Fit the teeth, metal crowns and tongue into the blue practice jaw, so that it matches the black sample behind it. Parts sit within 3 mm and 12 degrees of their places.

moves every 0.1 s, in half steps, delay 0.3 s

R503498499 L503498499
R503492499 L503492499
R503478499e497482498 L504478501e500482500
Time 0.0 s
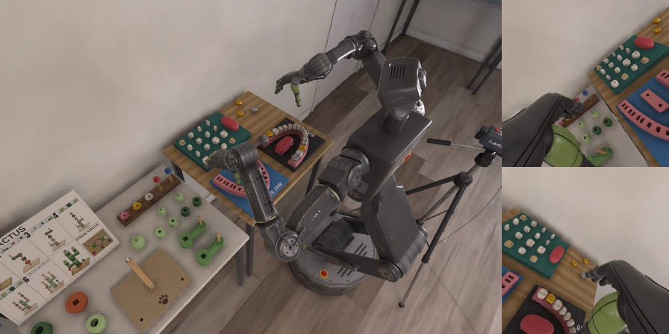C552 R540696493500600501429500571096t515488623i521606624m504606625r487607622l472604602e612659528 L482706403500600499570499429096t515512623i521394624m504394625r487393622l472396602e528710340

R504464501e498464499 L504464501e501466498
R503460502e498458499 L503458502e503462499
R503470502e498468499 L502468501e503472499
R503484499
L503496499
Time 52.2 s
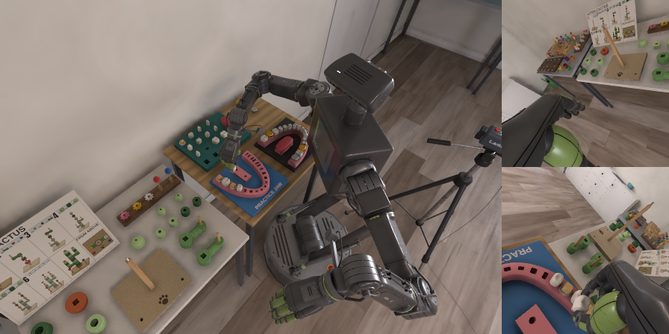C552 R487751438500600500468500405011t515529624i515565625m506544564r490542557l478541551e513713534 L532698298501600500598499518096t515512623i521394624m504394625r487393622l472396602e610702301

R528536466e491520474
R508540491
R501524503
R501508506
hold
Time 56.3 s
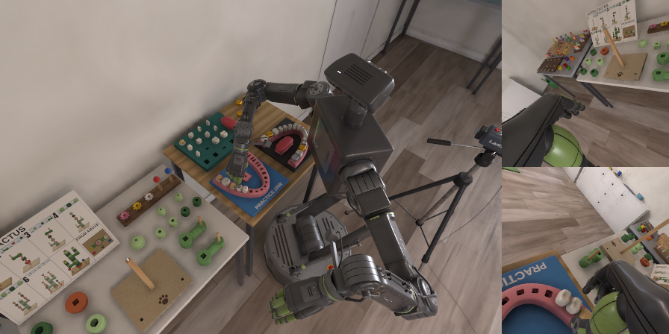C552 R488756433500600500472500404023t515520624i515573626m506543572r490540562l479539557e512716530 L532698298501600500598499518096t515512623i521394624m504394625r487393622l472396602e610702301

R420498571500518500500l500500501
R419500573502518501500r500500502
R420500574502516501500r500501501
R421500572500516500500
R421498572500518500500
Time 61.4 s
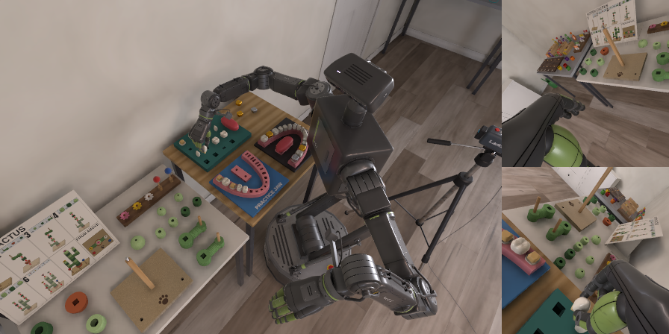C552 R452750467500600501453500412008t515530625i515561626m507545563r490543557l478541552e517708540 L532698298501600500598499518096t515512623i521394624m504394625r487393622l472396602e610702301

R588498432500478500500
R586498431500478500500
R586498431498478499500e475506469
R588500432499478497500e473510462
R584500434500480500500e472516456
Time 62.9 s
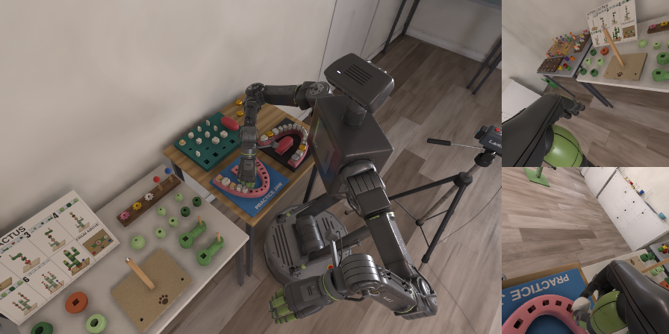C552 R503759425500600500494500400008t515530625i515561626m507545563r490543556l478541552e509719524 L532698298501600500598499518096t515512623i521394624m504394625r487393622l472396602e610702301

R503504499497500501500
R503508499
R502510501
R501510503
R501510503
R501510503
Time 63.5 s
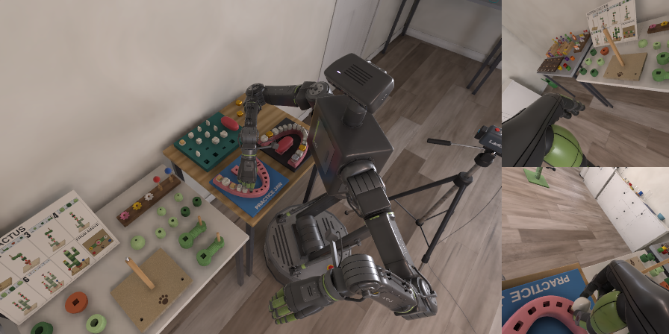C552 R503761424500600499494499400008t515530625i515561626m507545563r490543556l478541552e509720524 L532698298501600500598499518096t515512623i521394624m504394625r487393622l472396602e610702301

R502510501
R502510501
R501510503
R501510503
R501510503
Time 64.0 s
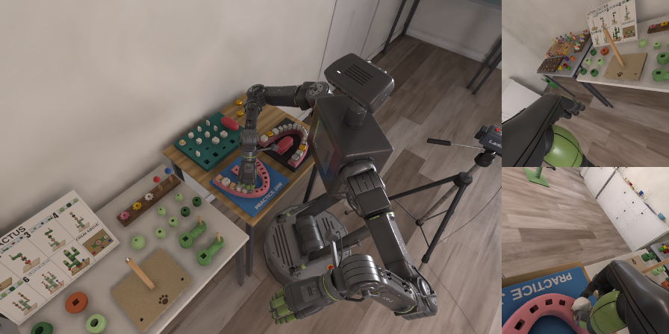C552 R503764425500600499494499400008t515530625i515561626m507545563r490543556l478541552e510722524 L532698298501600500598499518096t515512623i521394624m504394625r487393622l472396602e610702301

R502506501
R500502500
hold
hold
hold
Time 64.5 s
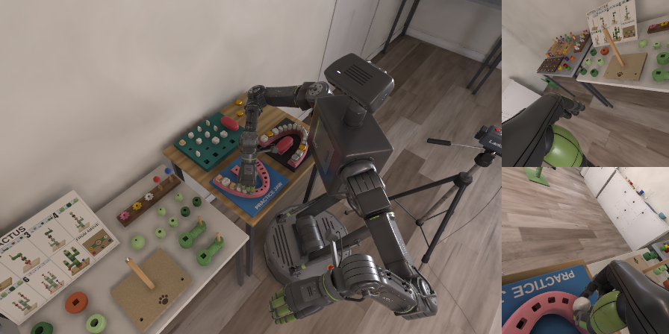C552 R503767425500600499494499400008t515530625i515561626m507545563r490543556l478541552e511723524 L532698298501600500598499518096t515512623i521394624m504394625r487393622l472396602e610702301

Rt501506499i501495499
R501498503t500501500i500499500
Rt500498500i500502500
R501494503t500496500i500503500
R502478501t500491499i499510499m500500502r500499502l500500502
R498458506m500498504l501498503
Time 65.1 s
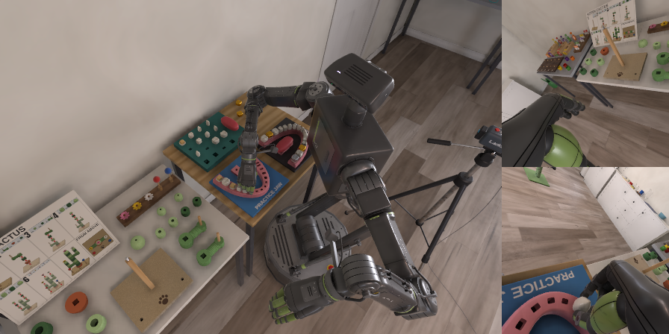C552 R503766424500600500494500400009t515529625i515562626m507545563r490543556l478541552e511723524 L532698298501600500598499518096t515512623i521394624m504394625r487393622l472396602e610702301

R476450525500506500500t500497500i500506499m500499507r500498506l500498505
R451454544500514500500r500500504l500500503
R431472559500520500500m499500506r500499503l500500503
R419490568500524500500i500499500m499500505r500500502l501499502
R414498572500526500500m500500502r500500502l501499503
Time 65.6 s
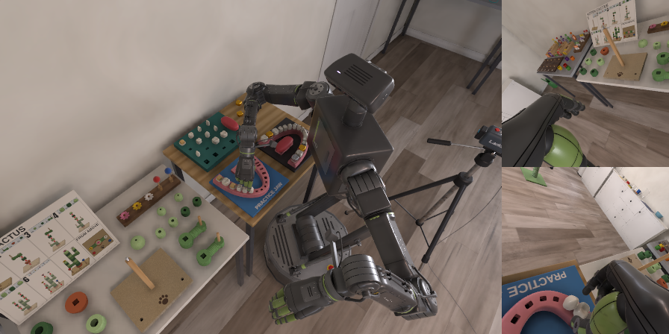C552 R499758428500600499491499400021t515521624i515571625m507544568r490541561l478539556e510719526 L532698298501600500598499518096t515512623i521394624m504394625r487393622l472396602e610702301

R415500571500526500500m500500502r500500502
R415498571502526501500r500500502
R415498571502526501500e513480521
R415498571500526500500r500499501
R414500572500526500500r500499501
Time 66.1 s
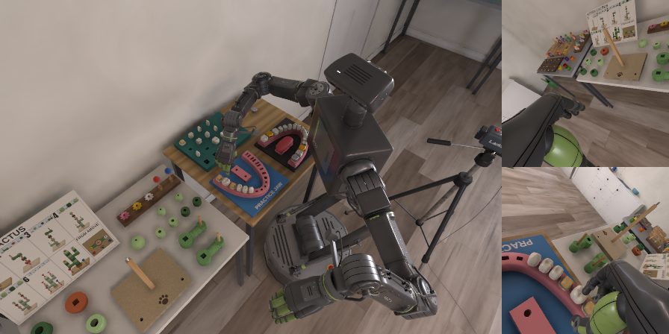C552 R477756446500600499468499405020t515523625i515571625m506544574r490541564l479539559e516713536 L532698298501600500598499518096t515512623i521394624m504394625r487393622l472396602e610702301

R414500572500526500500
R415498571502528501500
R419500568502526501500
R427506561499522502500
R447516546499516502500
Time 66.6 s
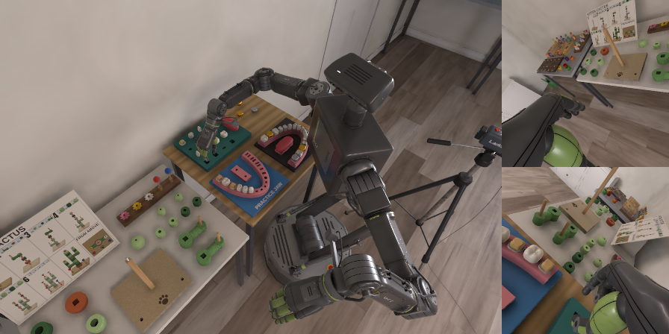C552 R454756465501600500446500416020t515523625i515571625m506543574r490540566l479539560e518710540 L532698298501600500598499518096t515512623i521394624m504394625r487393622l472396602e610702301

R468522529502508501500
R487516513
hold
hold
hold
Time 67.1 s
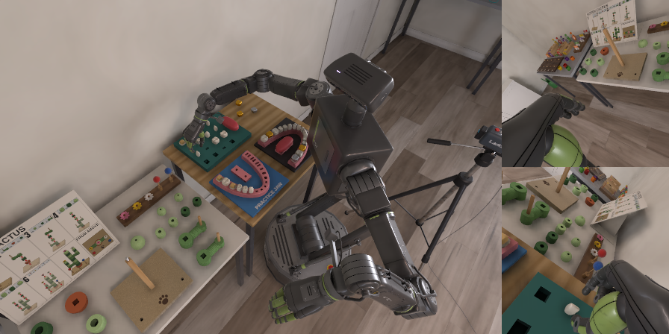C552 R439760477500600500434500424020t515523625i515571625m506543574r490540566l479539560e516711538 L532698298501600500598499518096t515512623i521394624m504394625r487393622l472396602e610702301

R503516502499502502500t500504500i500496500
R503534502t500505499i500497500m500500499
R502540501t500504500i500497500m500501500
R503534499t500504499i500497499m500500499
R503520499t500499500i500501500m500500501
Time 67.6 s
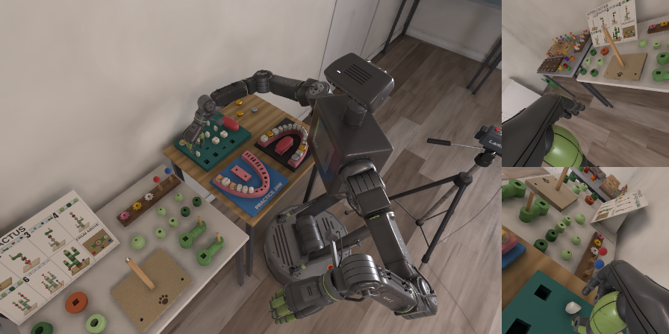C552 R440764477500600500434500425016t515525624i515569625m506543574r490540566l479539560e517712538 L532698298501600500598499518096t515512623i521394624m504394625r487393622l472396602e610702301

Rt500503499i500496499m500500499r500500499l500500499
Rt501506499i501493499m500500497r500500497l500500497
Rl501500497
Rt500501501i500500501m500500502r500500501l500500501
Rt499500501i499500501
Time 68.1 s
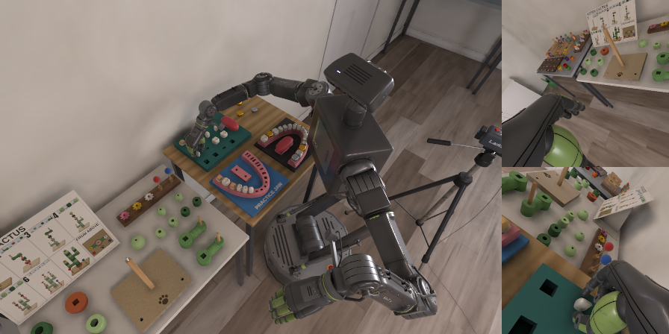C552 R440769477500600500434500425010t515530623i516565624m506544573r490540565l479539558e517714537 L532698298501600500598499518096t515512623i521394624m504394625r487393622l472396602e610702301

Rt499499500i499501500
Rt500506498i500494498m500500498r500501498l500501499
Rt500504500i500497500m499500500r500500501l501500500
Rt500499501i500501501
Rt500501500i500501500m500500501r500500501
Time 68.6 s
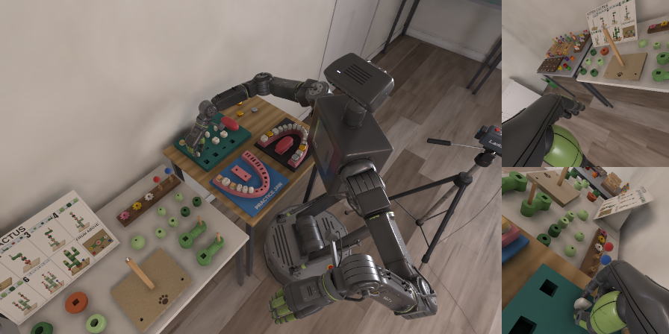C552 R440769477499600500434499425006t515532624i515562625m506544574r490540566l478539559e517714537 L532698298501600500598499518096t515512623i521394624m504394625r487393622l472396602e610702301

Rt501505498i501496498m501500497r500500497l500501498
Rt501508498i501493498l500500497
Rm500500497r500500497
Rt500506499m500500497r500500497l501500498
Rm500500497r500500497l501501498
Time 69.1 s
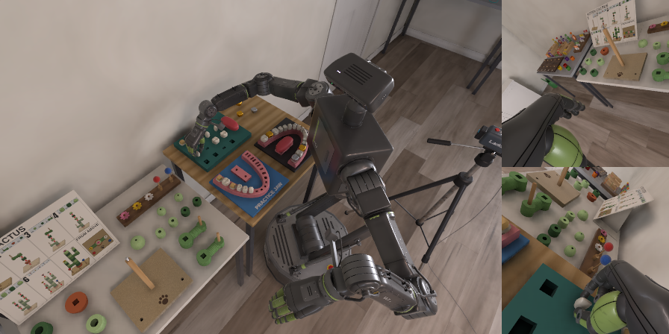C552 R440769477499600500434499425003t515534623i516561624m507544571r490540564l479539557e517714537 L532698298501600500598499518096t515512623i521394624m504394625r487393622l472396602e610702301

Rm500500497r500500497l501501498
R502496501m500500497r500500497l500500498
R502478501e498488503
R502454501m500500497r499501498l500501498e497476508
R504430501500496500500
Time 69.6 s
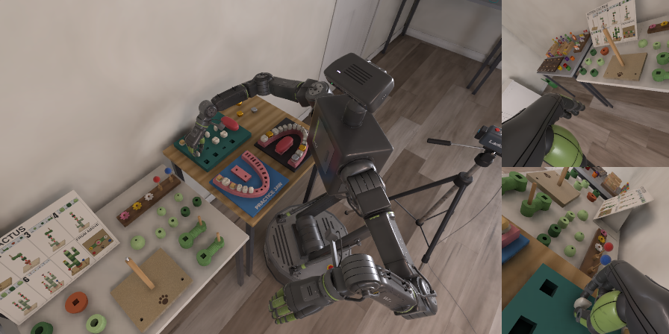C552 R440768477499600500434499425003t515534624i516561625m507544567r491540560l479540554e517714537 L532698298501600500598499518096t515512623i521394624m504394625r487393622l472396602e610702301

R512416496500488500500
R532422478500480500500m500501499r500501499l500501499
R555444462500474500500
R575470447500470500500
R587488441500468500500r500501499
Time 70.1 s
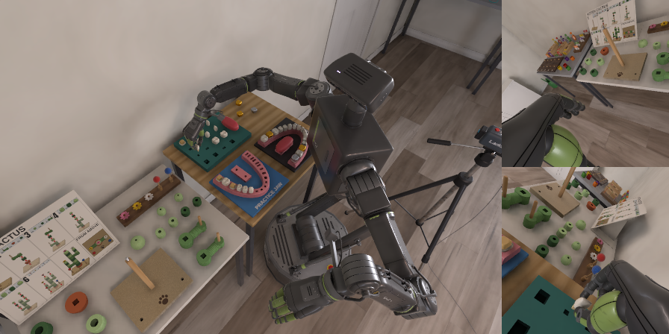C552 R441753476499600500438499421003t515534624i516561625m507544564r490541558l479541552e516709539 L532698298501600500598499518096t515512623i521394624m504394625r487393622l472396602e610702301

R592498437499468497500
R591498438499470497500
R589500437498470499500
R589500437500468500500e491502492
R589498437500468500500
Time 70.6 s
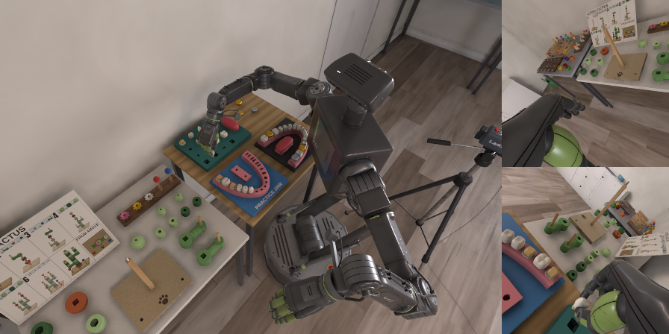C552 R462748460500600500463500407004t515534624i516561625m507545564r490542556l478542552e517708540 L532698298501600500598499518096t515512623i521394624m504394625r487393622l472396602e610702301

R589496437498470499500
R592498437498470499500
R589498437500470500500
R589498437500468500500
R584502441498470499500
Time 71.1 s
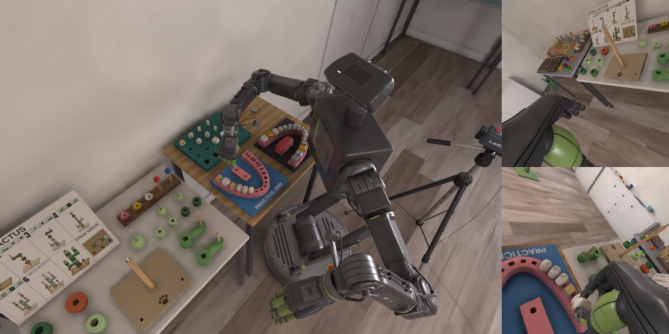C552 R486748442500600500491500400003t515535624i516561625m507545564r490542556l478542551e514709537 L532698298501600500598499518096t515512623i521394624m504394625r487393622l472396602e610702301

R569524453498474499500
R550546466498480499500
R528552483
R511546495500498500500
R502526501
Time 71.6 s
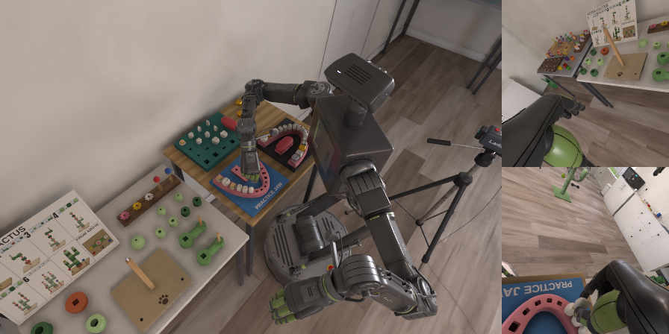C552 R507751427500600500517500402003t515535624i516561625m507545564r490542556l478542551e508715525 L532698298501600500598499518096t515512623i521394624m504394625r487393622l472396602e610702301

R501508503
hold
R501498503
hold
R501502503
R501506503
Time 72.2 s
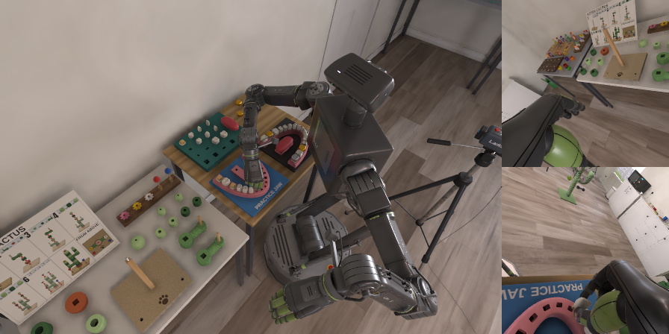C552 R509760425500600500520500402003t515535624i516561625m507545564r490542556l478542551e509720523 L532698298501600500598499518096t515512623i521394624m504394625r487393622l472396602e610702301

R501510503
R501510503
R501510503
R501510503
R502510501
R502510501
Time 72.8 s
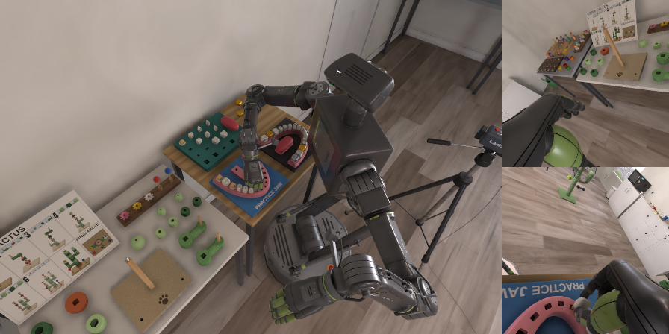C552 R509762425500600500520500402003t515535624i516561625m507545564r490542556l478542551e509721523 L532698298501600500598499518096t515512623i521394624m504394625r487393622l472396602e610702301

R502508501
R501510503
R501510503
R501508503
R502506501
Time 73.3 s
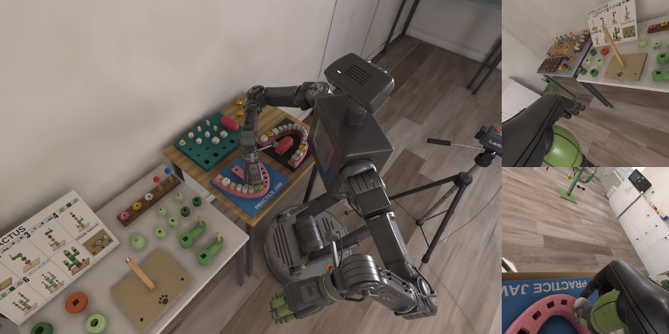C552 R509765425500600500520500402003t515535624i516561625m507545564r490542556l478542551e510722523 L532698298501600500598499518096t515512623i521394624m504394625r487393622l472396602e610702301

R502504501t501506498
hold
hold
Rt501503499i500497499
R501500503t500501500i500499500
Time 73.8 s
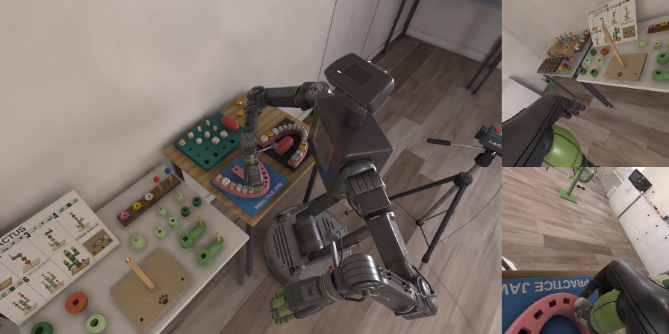C552 R509767425500600500520500402003t515535624i516561625m507545564r490542556l478542551e510723523 L532698298501600500598499518096t515512623i521394624m504394625r487393622l472396602e610702301

R501498503t500498500i500502500
R501494503t500496500i500504500
R501478503t500492500i500506500m500500502r500499502l500499501
R497460508i500506500m500501504
R484450530500506500500i500503501m500500506r500499506l500498505
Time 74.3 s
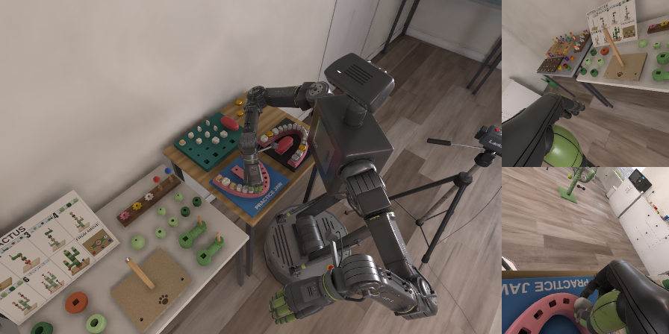C552 R509767425500600500520500402007t515532624i516563625m507545564r490542556l478542551e510723523 L532698298501600500598499518096t515512623i521394624m504394625r487393622l472396602e610702301

R470450557500512500500i499501500m500500506r500499504l500500504e515458552
R459470581500520500500i499500500m499499505l500499503e535456573
R451488593500526500500m499500502r500500502l500500502
R445498598500528500500m500500502r500500502
R445500598500528500500m500500502r500500502l501500502
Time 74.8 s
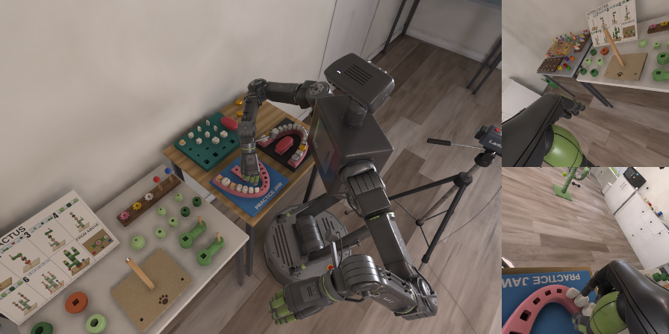C552 R504756433500600500514500401016t515526624i515568625m507545570r490541562l478540556e511717529 L532698298501600500598499518096t515512623i521394624m504394625r487393622l472396602e610702301

R445500598500528500500r500500502
R445500598500528500500r500500502
R445500598500528500500r500500502l500500501
R446500596501528498500m500500501
R445498598500528500500
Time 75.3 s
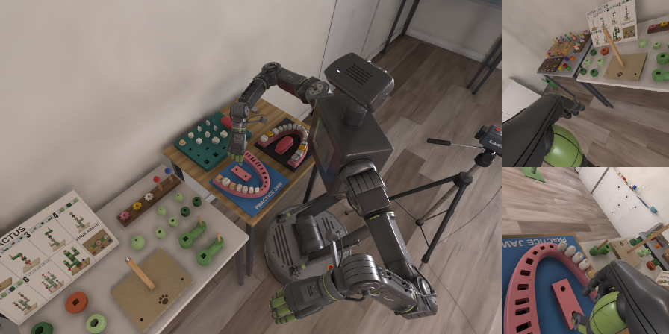C552 R490756460500600499487499401016t515526624i515569625m506544573r490540564l479540558e527708548 L532698298501600500598499518096t515512623i521394624m504394625r487393622l472396602e610702301

R446500596502528501500
R446500596502528501500
R446500596501528498500
R445500598501530498500
R445500595500528500500
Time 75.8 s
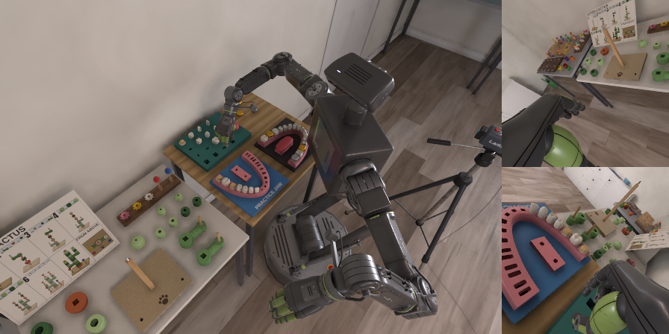C552 R475756486500600499462499408016t515526624i515569625m506544574r490540566l478540559e539700556 L532698298501600500598499518096t515512623i521394624m504394625r487393622l472396602e610702301

R447502592502526501500
R451506585502524501500
R463512564500518500500
R477518540
R490514518502502501500
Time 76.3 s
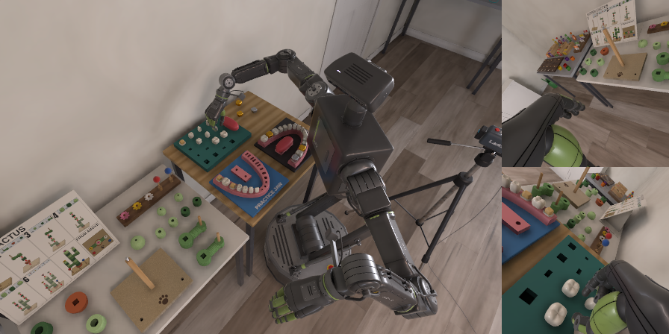C552 R461756511500600500439500421016t515526624i515569625m506544574r490540566l478540559e542698558 L532698298501600500598499518096t515512623i521394624m504394625r487393622l472396602e610702301

hold
hold
hold
R504516501500502500500t500501500i500499500
R506536502t501506499i501494499m500500498r500500498l501500499
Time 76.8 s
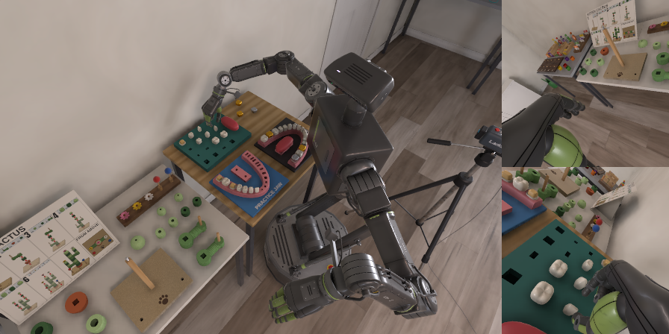C552 R456760519500600500435500424016t515526624i515569625m506544574r490540566l478540559e541699558 L532698299501600500598499518096t515512623i521394624m504394625r487393622l472396602e610702301

R506542502t500501500i500499500m500499500r499500500l500499500
R502536501499502502500t500504499i500495499m500500498r500500499l500500499e498502499
R501522498t500499500i500501500m500500501r500500501l500500501
R500506500t500504499i500496499m500500499r500500499l501500499
Rt500504499i500496499m500500497r500500497l501500497
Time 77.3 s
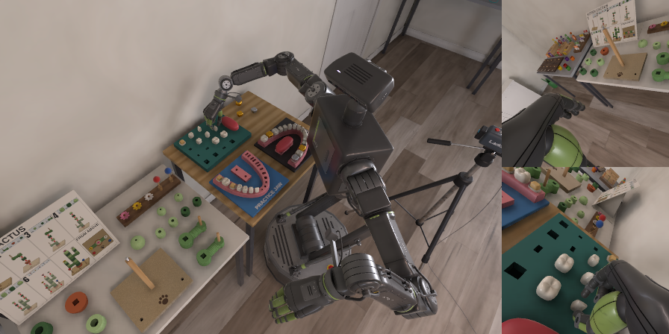C552 R457767519500600500434500425011t516529624i516566625m506543573r490540565l479539559e541700558 L532698299501600500598499518096t515512623i521394624m504394625r487393622l472396602e610702301

Rl501500497
Rt500500502i500500502m500500502r500500502l500500502
Ri500501502
Rt500495501i500499501
Ri500495500
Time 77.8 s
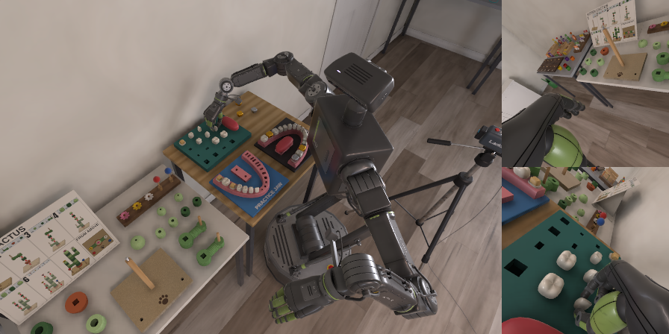C552 R457769519500600499433499425006t515532623i515562624m506543571r490540563l479539557e541700557 L532698298501600500598499518096t515512623i521394624m504394625r487393622l472396602e610702301

Ri500494500
Ri501495500
Rt500503500i501497499
Rt500508499i501494497m500500498r500500498l500500498
Rt500509498i501493497m500500497r500500497l501500497
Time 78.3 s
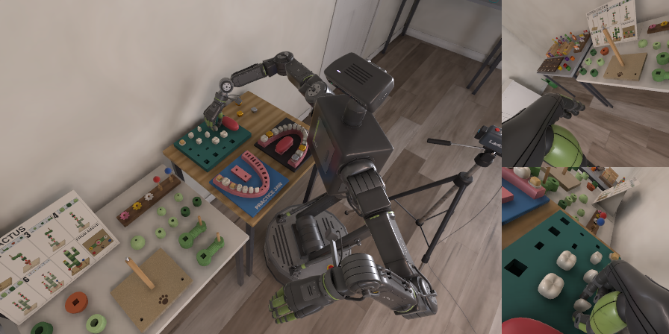C552 R457769519500600499433499425009t515528624i516559626m506543574r490540566l479539560e541700557 L532698298501600500598499518096t515512623i521394624m504394625r487393622l472396602e610702301

Ri501493498m500500497
Rm500500497r500500497l501501497
Rm500500497r500500497
Rt501505499i501492497m500500497l500500498
Rm500500497r500500497l500500498
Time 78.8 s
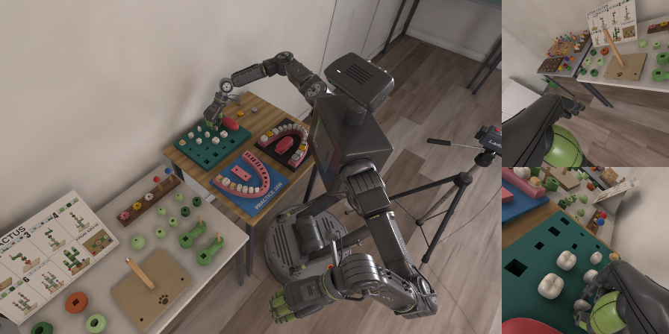C552 R457769519500600499433499425005t515531623i516558625m506544571r490540563l479539557e541700557 L532698298501600500598499518096t515512623i521394624m504394625r487393622l472396602e610702301

hold
R502494501i501493498m500500497r500501497l500501498
R500478500
R501456498
R506434492500494500500m500501498r499501499l500501499
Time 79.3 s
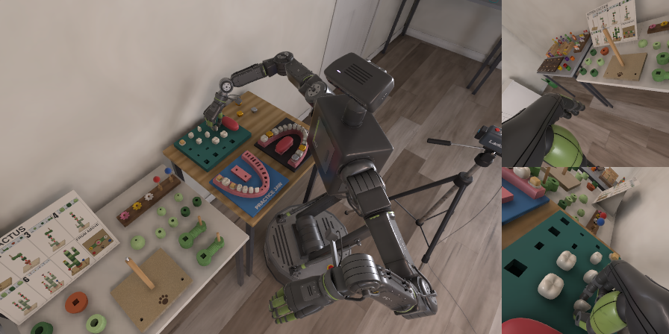C552 R457769519500600499433499425005t515531624i516557625m507544567r490540559l479540554e541700557 L532698298501600500598499518096t515512623i521394624m504394625r487393622l472396602e610702301

R515424481501488498500
R529438457501478498500
R542460434500468500500t500507499r500501499
R551480421500464500500
R555494416500464500500
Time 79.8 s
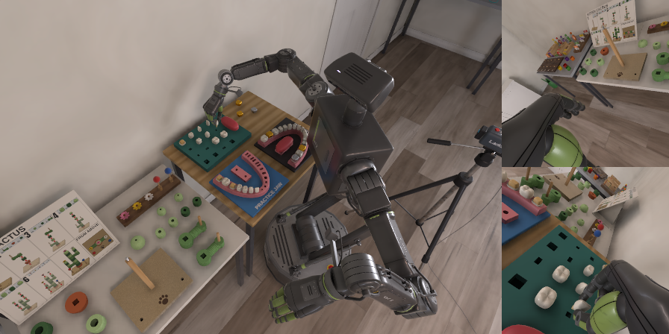C552 R460753514500600500440500420006t515530624i516557625m507545564r490542557l478542552e543696559 L532698299501600500598499518096t515512623i521394624m504394625r487393622l472396602e610702301

R555500416498466499500
R556500415498464499500
R554498414498464499500
R553498415500464500500
R555498416500464500500e465516481
